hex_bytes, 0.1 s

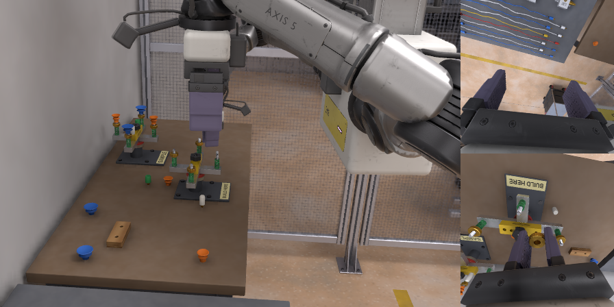R -39 550 1354, 0 100 -1, 27 -1 -96, 24. L -24 205 618, 0 100 0, -4 0 100, 94. Base. Camera 1592, 1 40 92, 100 -4 0

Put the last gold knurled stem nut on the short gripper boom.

84E7C58637F88016ABFFF800800800800800800000800800800
